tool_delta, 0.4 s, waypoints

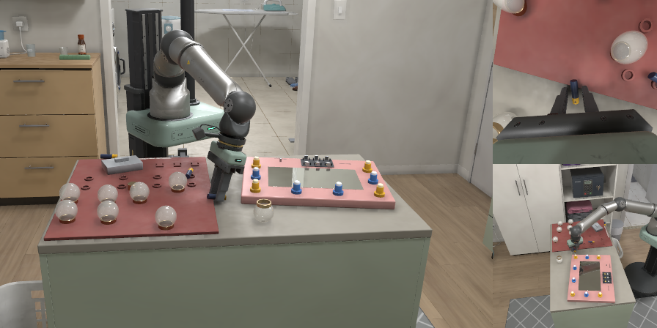R -58 542 1220, -23 97 -12, -47 0 88, 27. Base. Camera 563, 1 35 94, 100 -3 0

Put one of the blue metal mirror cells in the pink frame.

R499500501500500500489 B500500500
